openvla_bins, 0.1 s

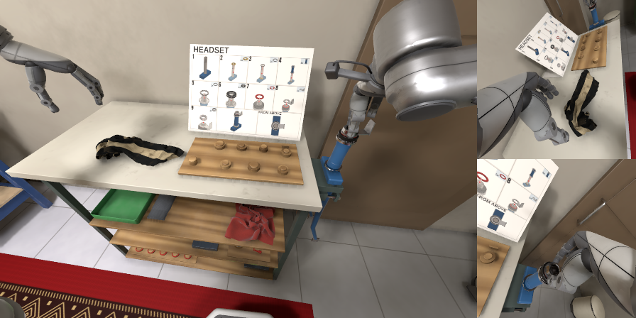R 280 -78 446, 10 73 67, 46 -63 63, 16, tips 15 28 134, 19 72 135, 7 47 73, -10 43 65. L -435 -149 482, 0 74 67, -82 38 -43, 81, tips 11 -2 134, 25 -100 136, 7 -100 135, -11 -100 131. Base. Head 5 42. Camera 390, 0 -74 -67

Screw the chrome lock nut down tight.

128 128 128 127 147 145 0 128 128 128 128 128 128 128 128 128 128 129 127 128 128 128 128 128 128 200 128 128 128 128 128 128 128 128 128 128 128 128 128 128 128 128 128
